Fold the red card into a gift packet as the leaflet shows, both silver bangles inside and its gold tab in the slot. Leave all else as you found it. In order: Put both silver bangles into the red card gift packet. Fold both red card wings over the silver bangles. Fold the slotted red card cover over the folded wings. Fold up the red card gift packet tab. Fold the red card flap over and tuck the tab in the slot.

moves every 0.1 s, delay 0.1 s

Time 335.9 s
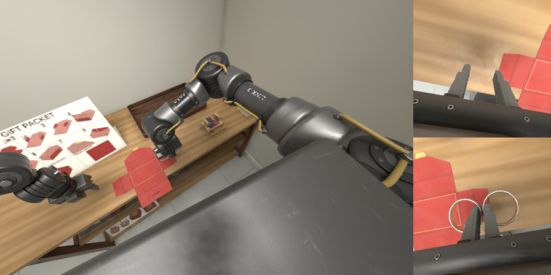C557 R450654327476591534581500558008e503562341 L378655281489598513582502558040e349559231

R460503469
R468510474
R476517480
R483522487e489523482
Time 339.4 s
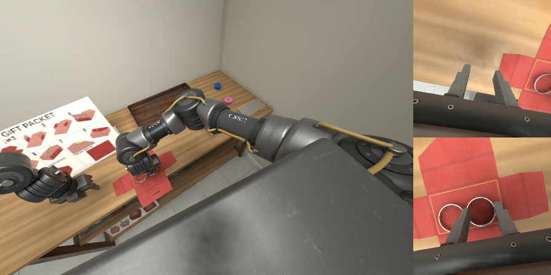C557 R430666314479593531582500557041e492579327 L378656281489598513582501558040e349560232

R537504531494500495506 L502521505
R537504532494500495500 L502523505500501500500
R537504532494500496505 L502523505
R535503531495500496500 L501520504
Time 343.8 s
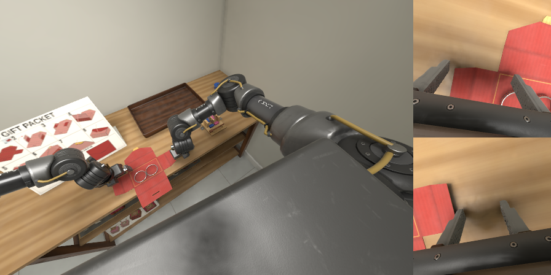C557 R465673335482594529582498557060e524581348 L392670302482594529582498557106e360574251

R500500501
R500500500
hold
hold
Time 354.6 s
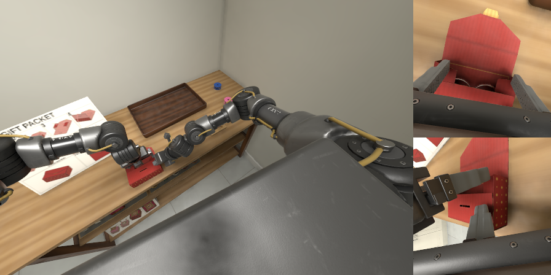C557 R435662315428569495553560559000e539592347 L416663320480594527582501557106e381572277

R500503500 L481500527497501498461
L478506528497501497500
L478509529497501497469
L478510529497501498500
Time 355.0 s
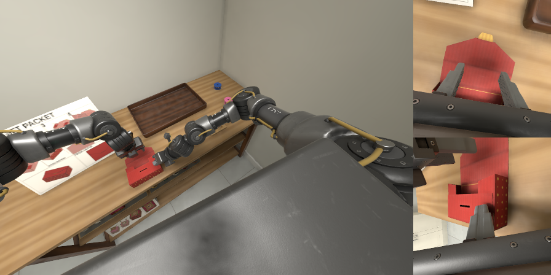C557 R435662315428569495553560559000e539592347 L407663332483596523583501556053e380570277

L480510529497501498474
L480511528498500497500
L480511527498500497489
L485513520
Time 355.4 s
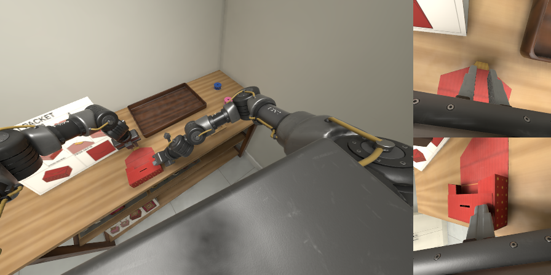C557 R435662315428569495553560559000e539592347 L398668344487597519583500555015e385572281

L492515511499501500500
L497517505
L498515502500500500500
L500509500
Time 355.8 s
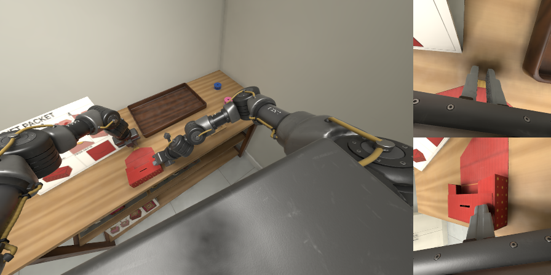C557 R435662315428569495553560559000e539592347 L395674349488598517584500554015e392576284

L500504499
hold
hold
L501503497
R500504500 L503502494
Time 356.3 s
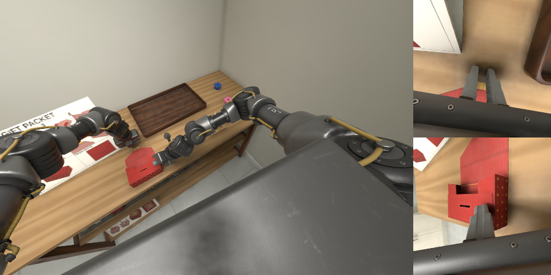C557 R435662316428569495553560559000e539593347 L395675349488598518584500555015e393577284

L504502493
L504502493
L502502496499500499500
L502501497
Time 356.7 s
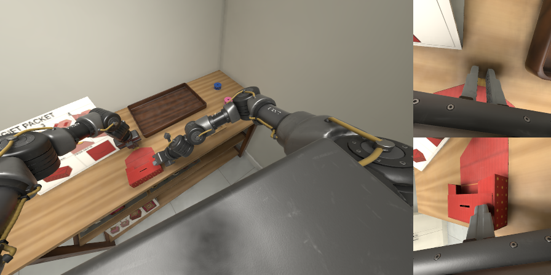C557 R435662315428569495553560559000e539593347 L396675347488598519584500555015e391577283

hold
L502500498
L502498497
L503497497
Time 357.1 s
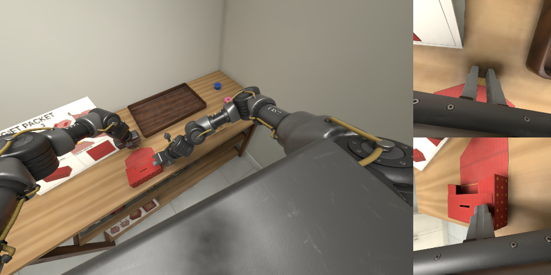C557 R435662315428569494553560559000e539593347 L396675347488598518584500555015e391577283

L504497496
L505497495
L506499493
R499503501 L506501492
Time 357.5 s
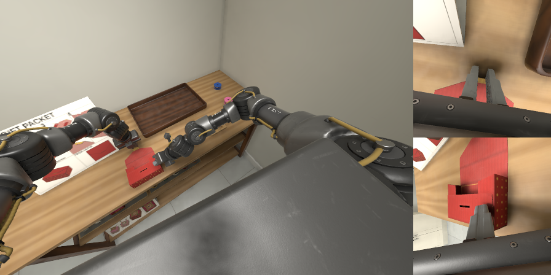C557 R435662315428569494553560559000e539593347 L397673346488598518584500555014e389576282

L506504491
L504505492
L502504495
L503504496e500498501
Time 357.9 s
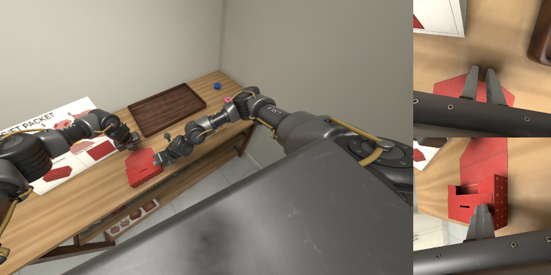C557 R435662315428569494553560559000e539593347 L399673344488598518584500555015e387576281

L502504497e501498501
Le501500501
hold
hold
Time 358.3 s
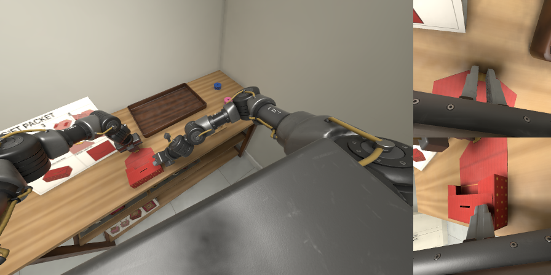C557 R435662315428569494553560559000e539593347 L399675342489598518584500555014e387576281

L499499499499499500500
L498494498500498500500
L497490499
L493488500
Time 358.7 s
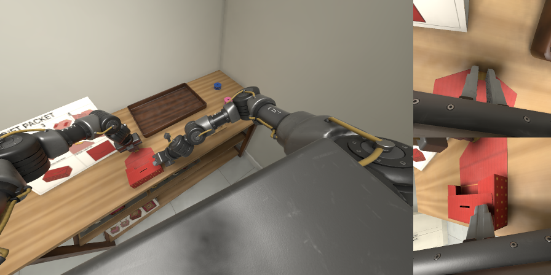C557 R435662315428569494553560559000e539593347 L399673342488598517583500556015e387575281

L485493497
L477498492
L476504490
L480507491
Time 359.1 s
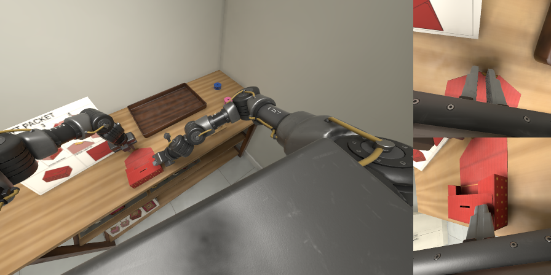C557 R435662315428569494553560559000e539593347 L395670340488598518583500556015e382573278

L487511493
L494513496
L501510496
L504504496
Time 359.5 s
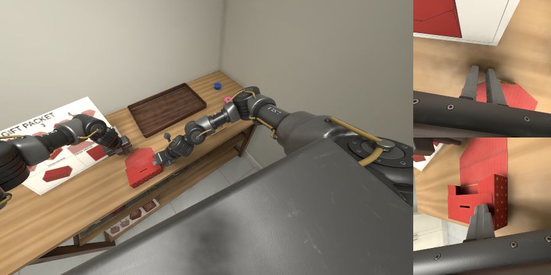C557 R435662315428569494553560559000e539593347 L388673337488598518583500556015e379575275

L504501497
hold
L501500499
L501499499
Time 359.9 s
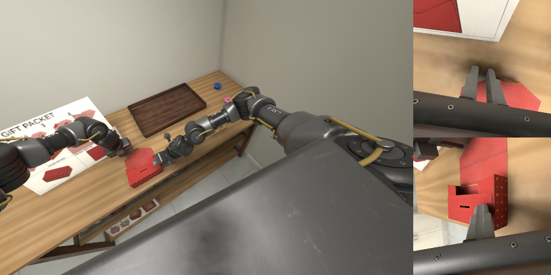C557 R435662315428569494553560559000e539593347 L389675335488598518583500556014e378575274

L501497500
L501494500
L501492499
L501490499
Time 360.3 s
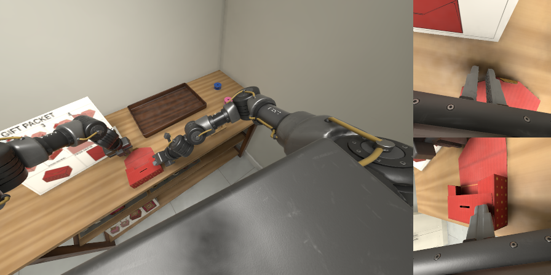C557 R435662315428569494553560559000e539593347 L389673335488598518583500556014e378574274

L502489498
L503488498
L503487497
L504486496
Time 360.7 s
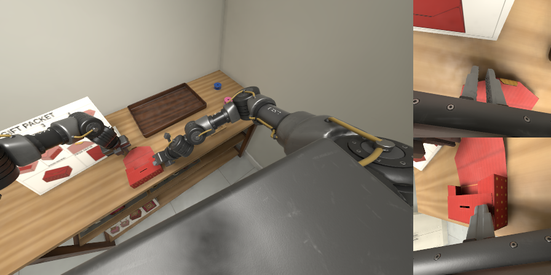C557 R435662315428569494553560559000e539593347 L389668335488598518583500556014e376571273

L504486495
L505487494
L505488494
L504490495
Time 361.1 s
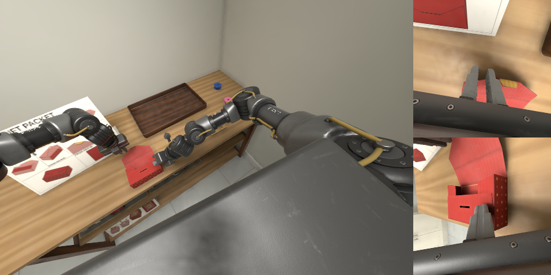C557 R435662315428569494553560559000e539593347 L391663333488598518583500556014e374568272

L497500504
L490510514499500499511
L488517519
L492519519500500500524
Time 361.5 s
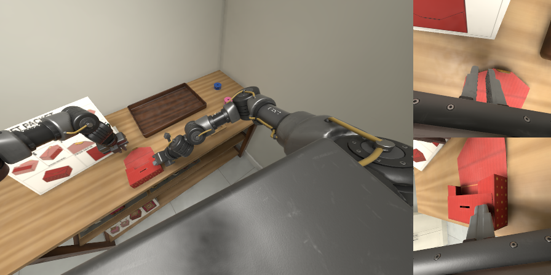C557 R435662315428569495553560559000e539593347 L389663335489598517583500556015e374568273

L504519518
L516519517
L522518516
L522515512
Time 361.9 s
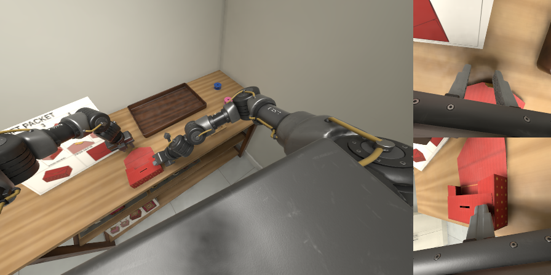C557 R435662315428569494553560559000e539593347 L391670342489598517583500556039e383573279

L513509506
L504504502
hold
hold
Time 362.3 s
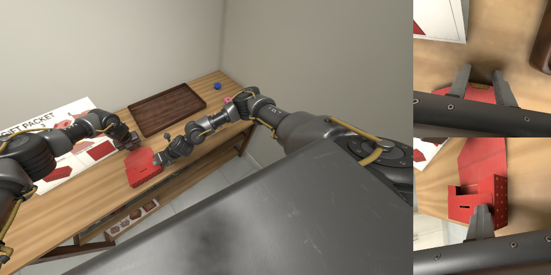C557 R435662315428569494553560559000e539593347 L397675345488598517583500556039e389577282

L500500501
hold
L501500499
L502500496
L502500495500499500500
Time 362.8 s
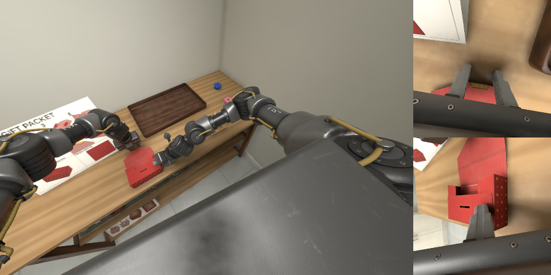C557 R435662315428569494553560559000e539593347 L397675345488598517583500556039e389577282

L501498497
L501493498499500500500
L502485497498500499500
L504482495497500498500
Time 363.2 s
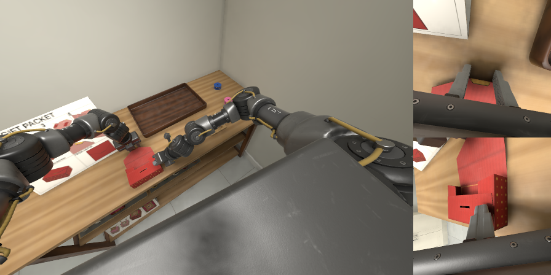C557 R435662315428569494553560559000e539593347 L398673343488598517582500557039e388576281

L505482493495500496500
L506486492493500495500
L507489491493501495500
L509490489494501496500
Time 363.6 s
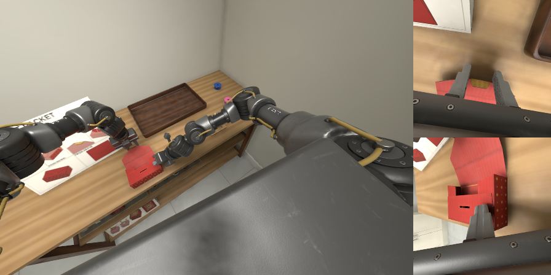C557 R435662315428569494553560559000e539593347 L399665341493599511582500557039e386571282

L510490486494500496500
L511489484e494490499
L512487482498500499500
L513487481
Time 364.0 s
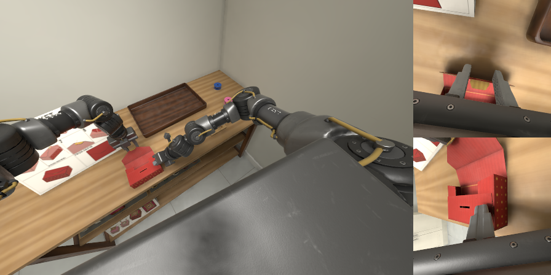C557 R435662315428569494553560559000e539593347 L403660336498600504582500557038e385567282

L514488480501500500500
L514491479503500502500e487489491
L515494479506500504500e490487494
L515497479509500506500e492495494
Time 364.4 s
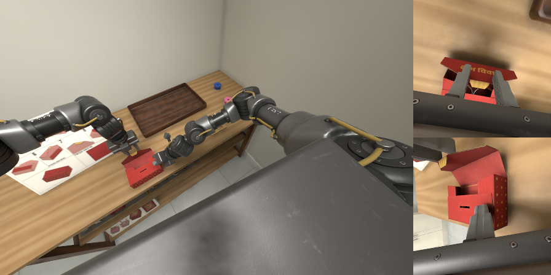C557 R435662315428569494553560559000e539593347 L409655327496600506582500557039e379563278

L515500479510501507500e497501497
R500503500 L514503480511501508500e502496503
R501503499 L512507481510500507500e510497508
R501503498 L511507484508500506500e510504508
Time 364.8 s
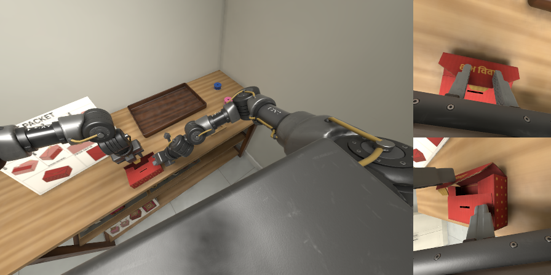C557 R435662315428569495553560559000e539592347 L415655318486597521582500557039e378561277

R502504497 L510508488507500505500e512507509
R503504496 L507507490505500503500e512500509
L505506492e510497507
R502503497 L503505495e507499504
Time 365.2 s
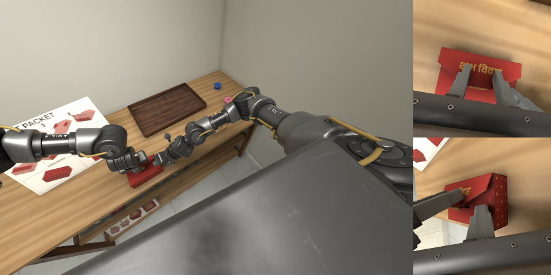C557 R435662315428569495553560559000e540593347 L419657313479593530582500557039e383562280

hold
L500502499
hold
hold
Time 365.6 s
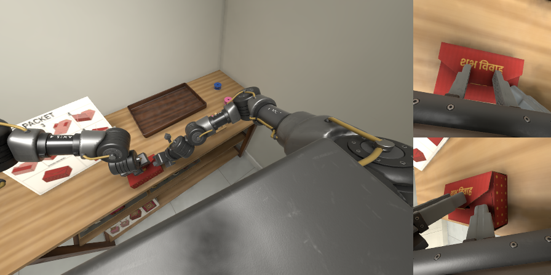C557 R436662314428569495553560559000e540593347 L420659311479593531582500557038e384562282

hold
R502504497
R502504496
hold
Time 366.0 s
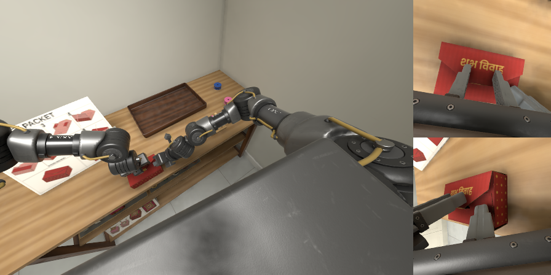C557 R436662314428569495553560559000e540593347 L420659311479593531582500557038e384562282

L500502500
R501503498 L500503500
L500504500
L500503500
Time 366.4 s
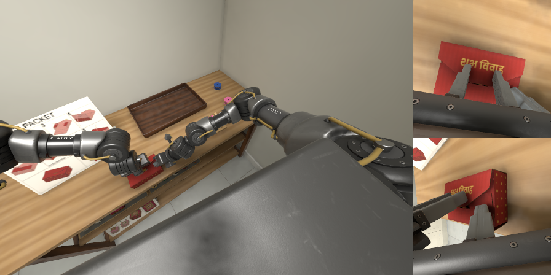C557 R436662314428569495553560559000e540593347 L420660311479593531582500557039e384562282

R500503499 L500504500
R500503500 L500504500
R499503501 L500504500
L500505500
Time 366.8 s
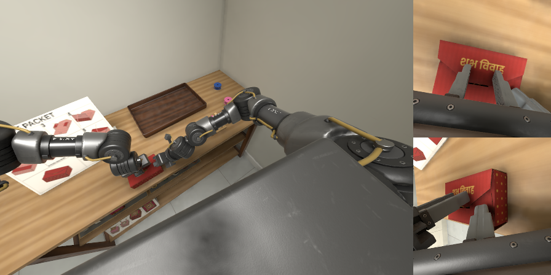C557 R436662314428569495553560559000e540593347 L420661311479593531582500557039e384564282

L500505500
L500504500
hold
L500503500
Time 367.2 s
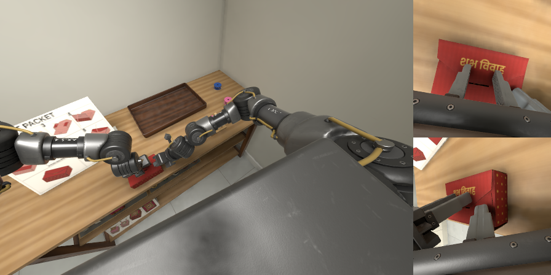C557 R436662314428569495553560559000e539593347 L420662311479593531582500557039e384565282

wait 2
R503494502502500497500 L498494499501500499500
R508485504505501495519 L496485496502500498508
R518479505506501494500 L490479487503500497500
R530480505506501493540e508471513 L485478476504500497519
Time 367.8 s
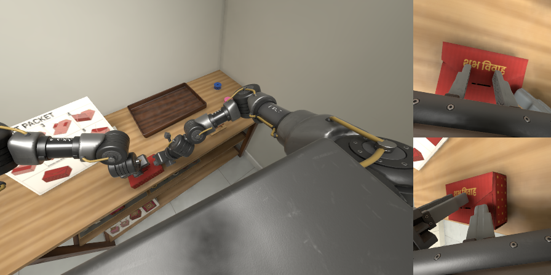C557 R438659315430572497556556561000e539589348 L420659309480592532582498557039e382562280

R538482507506501493500 L481479467505500497500
R541484507506501493539 L479481463504500497511
R541486508505500493500 L479484464503500498500
R539486508505500494520 L481486467503499498504
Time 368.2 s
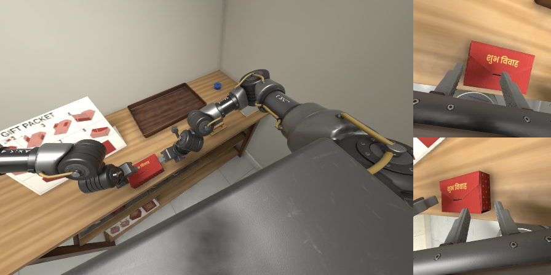C557 R452651318438578505562545565050e544579353 L412651297484591538582491556066e369557269

R532489506504501495500 L486489475503499498500
R522493503503501496500 L491492484502500499500
R512497502 L495496492e494496491
Le499497499
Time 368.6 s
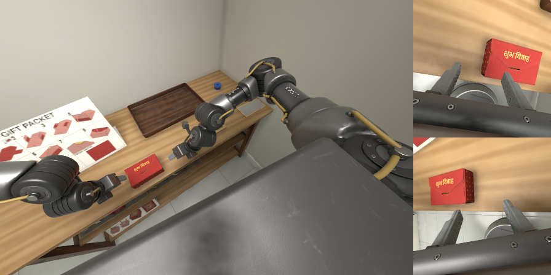C557 R466646321443582511565537567070e550571356 L406646286486590542581486556070e360556257

hold
R500500500
hold
hold
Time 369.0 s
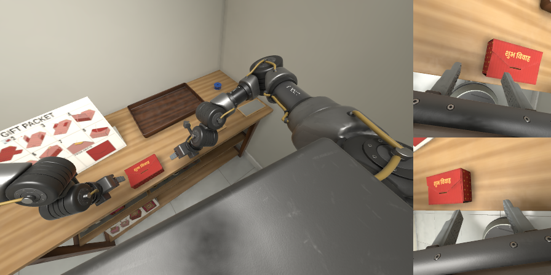C557 R467646321444582511565536567070e551570356 L406645285486590542581486556070e359555256

hold
hold
hold
hold
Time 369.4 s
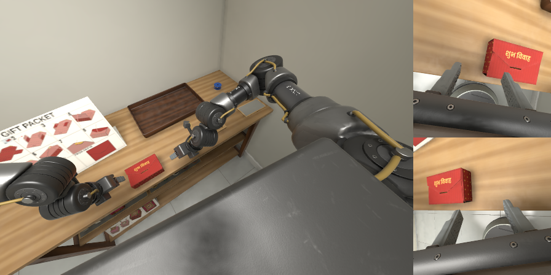C557 R467646321444582511565536567070e551570356 L406645285486590542581486556070e360555256

hold
hold
hold
hold
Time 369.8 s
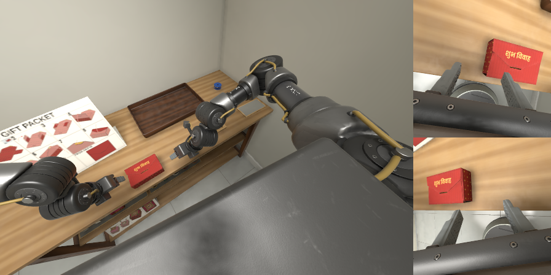C557 R467646321444582511565536567070e551570356 L406645285486590542581486556070e360555256

hold
hold
hold
hold
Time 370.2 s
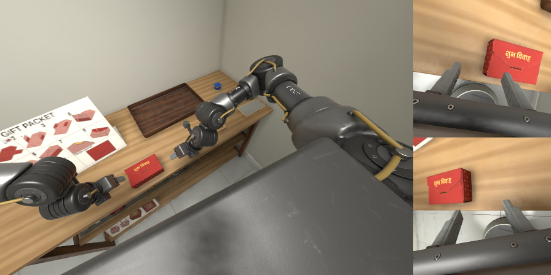C557 R467646321444582511565536567070e551570356 L406645285486590542581486556070e360555256

done
